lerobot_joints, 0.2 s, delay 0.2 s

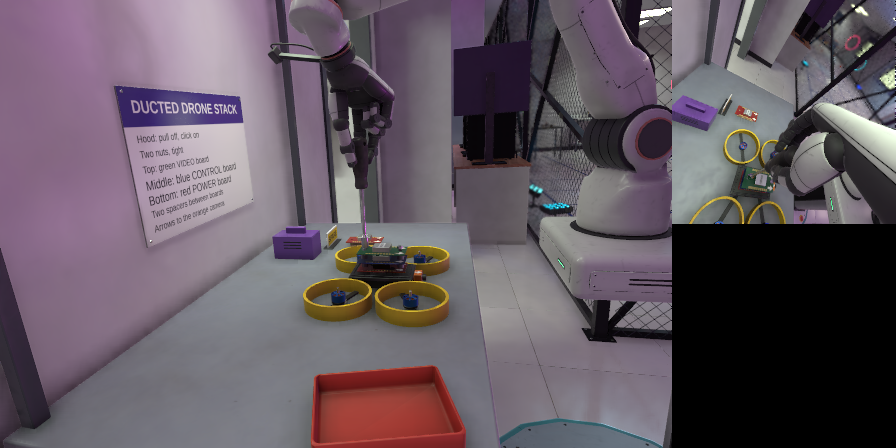R joints -21 21 83 -72 124 84, 576 71 1147, -1 1 -100, -28 -96 -1, 25, tips 22 44 176, 33 89 177, 8 92 177, -14 61 80, -31 59 72. Torso joints 562. Base. Camera 383 887 1215, 28 -93 -25, -96 -27 -8
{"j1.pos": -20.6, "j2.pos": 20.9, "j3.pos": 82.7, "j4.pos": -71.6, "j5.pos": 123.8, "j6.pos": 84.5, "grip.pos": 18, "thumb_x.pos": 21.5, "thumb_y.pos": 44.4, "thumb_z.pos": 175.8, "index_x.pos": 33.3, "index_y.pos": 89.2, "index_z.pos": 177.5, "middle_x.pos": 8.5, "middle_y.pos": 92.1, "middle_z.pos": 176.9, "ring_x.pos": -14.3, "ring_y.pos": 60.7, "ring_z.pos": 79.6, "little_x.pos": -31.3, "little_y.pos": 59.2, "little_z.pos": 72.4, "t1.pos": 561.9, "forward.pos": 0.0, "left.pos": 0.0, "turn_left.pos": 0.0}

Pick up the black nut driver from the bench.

{"j1.pos": -20.5, "j2.pos": 21.4, "j3.pos": 82.1, "j4.pos": -71.7, "j5.pos": 123.9, "j6.pos": 84.2, "grip.pos": 7, "thumb_x.pos": 20.5, "thumb_y.pos": 58.4, "thumb_z.pos": 171.9, "index_x.pos": 32.8, "index_y.pos": 86.5, "index_z.pos": 176.6, "middle_x.pos": 8.5, "middle_y.pos": 81.7, "middle_z.pos": 173.2, "ring_x.pos": -15.0, "ring_y.pos": 60.8, "ring_z.pos": 79.1, "little_x.pos": -30.8, "little_y.pos": 59.1, "little_z.pos": 73.2, "t1.pos": 562.0, "forward.pos": 0.1, "left.pos": -0.2, "turn_left.pos": 0.0}
